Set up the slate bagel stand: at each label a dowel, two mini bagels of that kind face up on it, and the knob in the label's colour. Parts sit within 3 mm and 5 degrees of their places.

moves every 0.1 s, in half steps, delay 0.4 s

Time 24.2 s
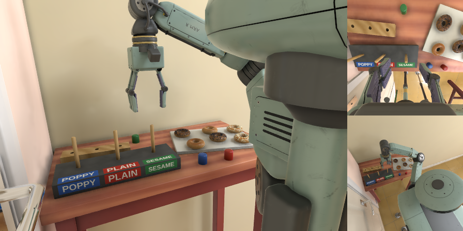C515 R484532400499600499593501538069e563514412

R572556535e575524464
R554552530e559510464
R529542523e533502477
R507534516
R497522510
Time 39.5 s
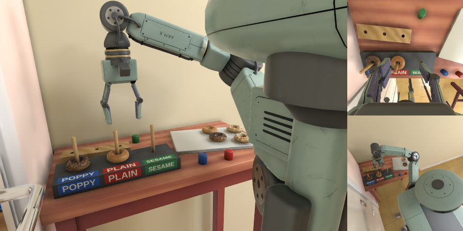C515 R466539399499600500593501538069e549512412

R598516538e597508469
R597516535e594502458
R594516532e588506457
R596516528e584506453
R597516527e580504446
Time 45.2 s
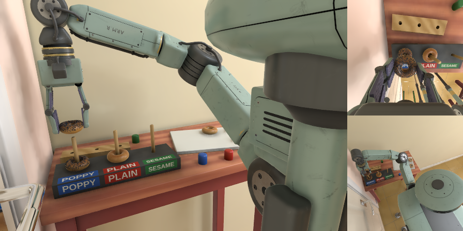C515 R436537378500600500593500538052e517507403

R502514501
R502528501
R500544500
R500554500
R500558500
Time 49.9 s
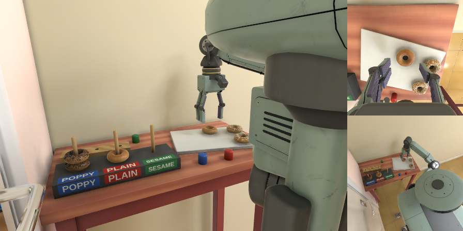C515 R532556446499600499593501537069e602524397

hold
R498522499
R498544499500500500483
R498544499
R498530499
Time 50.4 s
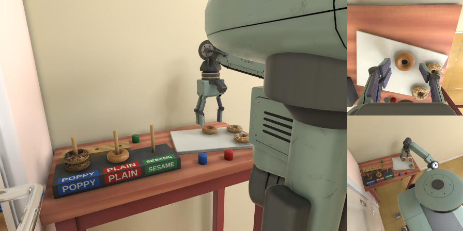C515 R532559447500600500593500537070e602525398

R500514500
hold
hold
R498482499
R494464494
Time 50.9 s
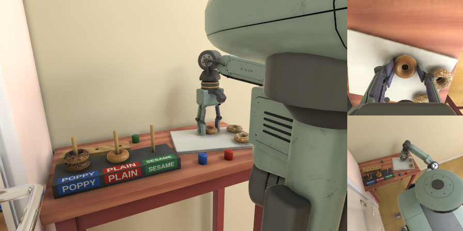C515 R531567447500600500593500537052e604529398

R473454478
R452452459
R435452448
R429456442
R428460440e458458509
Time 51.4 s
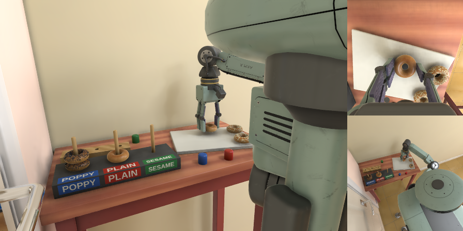C515 R530562446500600500593500537052e603528398

R425460438
R425462438
R425464438
R425466438
R425466438e434476516
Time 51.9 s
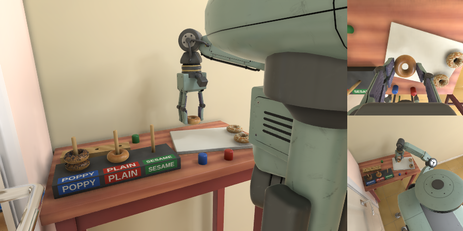C515 R512550431500600500593500537052e594518401

R425466438e427486521
R423468437
R421470436e419484514
R421472436e413492516
R421478436e413490509
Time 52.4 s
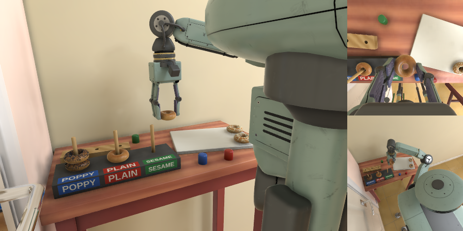C515 R491540414500600500593500537052e578508404

R423486437e408500509
R431498443e421506506
R448514457
R469520474
R486522488
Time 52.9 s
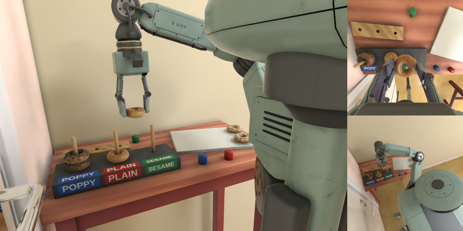C515 R470533396500600500593500537052e556504407

R495514497
hold
hold
hold
R502514501
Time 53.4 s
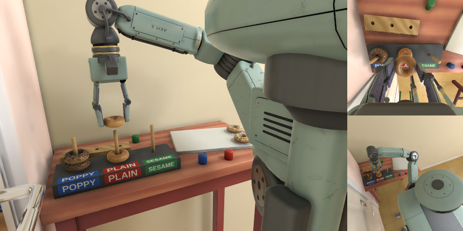C515 R460537388500600500593500537052e543505408

R502530501
R502544501
R501552498
R501556498
R500554500
R500544500
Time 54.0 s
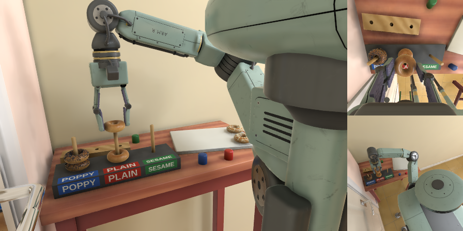C515 R460540388500600500593500537052e543507409

R500530500500498500517
R501516498
R501504498500500500500
R500500500
hold
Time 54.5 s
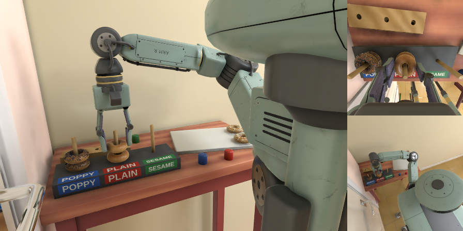C515 R460554388500600500593500537052e545513413

hold
hold
hold
R500478500
R502454501
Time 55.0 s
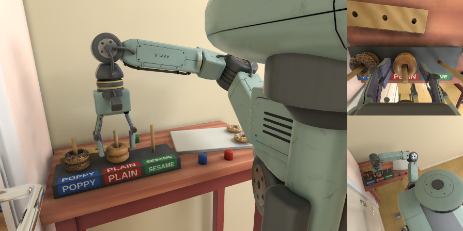C515 R460556388500600500593500537070e545514413

R508430502
R517418507e509462480
R540416515
R565428522
R588462531
R600494535
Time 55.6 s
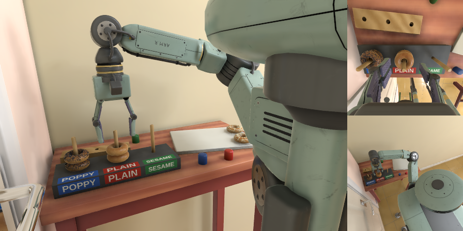C515 R461544388500600500593500538070e545511411

R605516538
R605524538
R607526539e607530480
R605526538e612512459
R606526536e612506446
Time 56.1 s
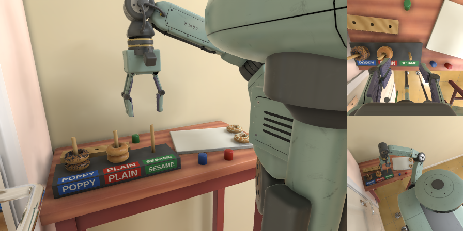C515 R482533395499600500593501538070e561509409

R604526535e604504436
R604526535e598508431
R606524536e590506424
R603524537e578502422
R601524536e568510428
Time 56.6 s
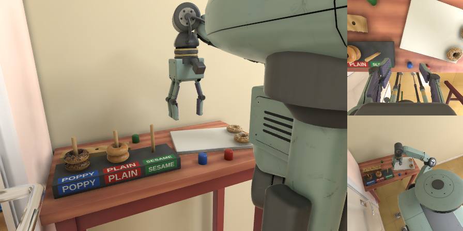C515 R511540405499600500593501538070e590516402

R603526537e559512427
R599528536e549512433
R585534536e537522454
R560538531e525516468
R530538524e511496476
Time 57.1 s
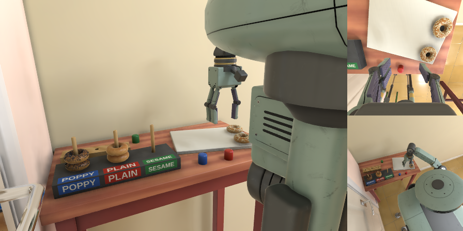C515 R539547415499600500593501538070e614519382

R509532517e501492489
R498522508
R497512505
hold
hold
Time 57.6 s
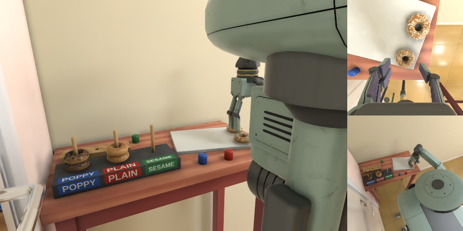C515 R556556423500600500593501537070e623522369

hold
R498524499
R497546501500500500483
R499544502
R500530500
R500516500
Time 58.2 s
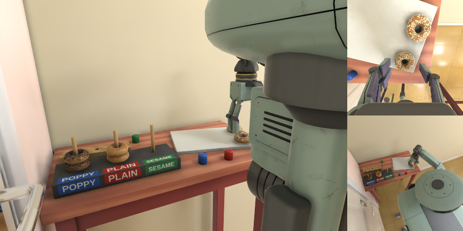C515 R556558424500600500593500537070e623522370

hold
hold
hold
hold
R498480499
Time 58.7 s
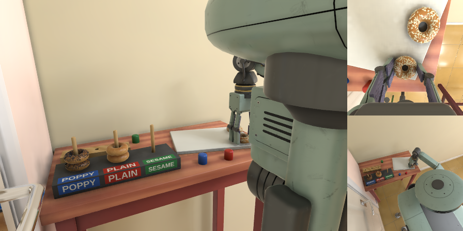C515 R555567424500600500593500537052e625527370

R490460497
R464452487e480462512
R436450476e468452521
R417452468e457450531
R409456466e452468549
R401458464e445478561
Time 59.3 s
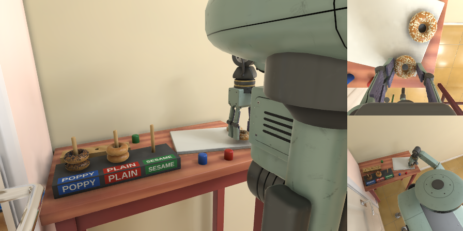C515 R554562424500600500593500537053e624525371

R401462464
R401462464
R401462464e426472555
R403466465e421494568
R401468464e413492562
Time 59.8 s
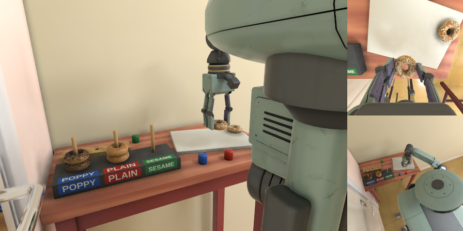C515 R530550415500600500593500537053e612514381

R401468464e406488553
R404470463e404488545
R415480469e413490534
R426488473e420502533
R449498481e445508525
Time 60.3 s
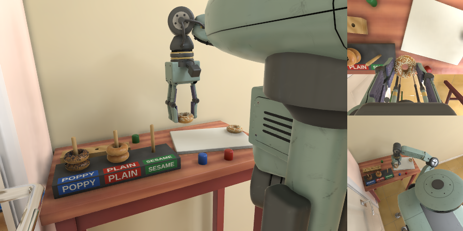C515 R503540405500600500593500537053e591507396

R474508490
R489506496
hold
hold
hold
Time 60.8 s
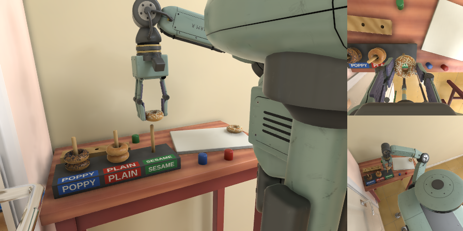C515 R484536397500600500593500537053e569506406

hold
R500512500
R502526501
R502540501
R500548500
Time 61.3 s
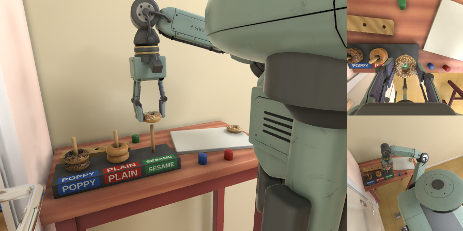C515 R483537397500600500593500537053e568506406

R500556500
R500562500
R501560498
R501552498
R500538500
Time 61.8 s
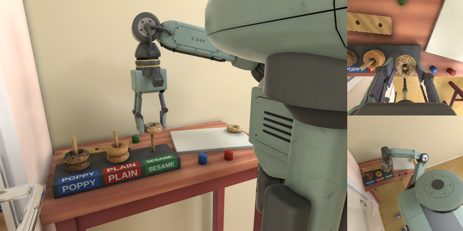C515 R483546397500600500593500537053e569510408

R500524500500500500517e504504500
R500512500
hold
hold
hold
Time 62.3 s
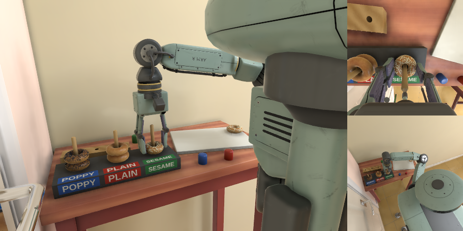C515 R483560397500600500593500537053e571516411

hold
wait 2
R500480500
R502458501
R502436501
R507422504
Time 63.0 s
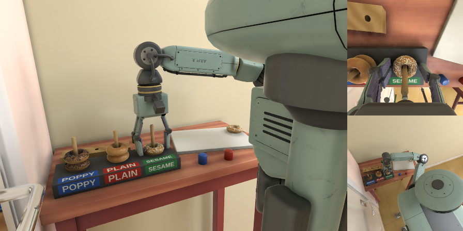C515 R483561397500600500593500537070e571516411

R517410511
R531416519
R552448534e537494484
R572484547e560516487
R584508556e569534490
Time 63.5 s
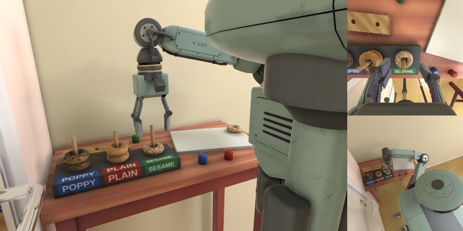C515 R484545398500600500593500538070e570511408

R584518556e570536486
R582520555e572516469
R584520556e570514465
R585520554e565510461
R584522556e560508458
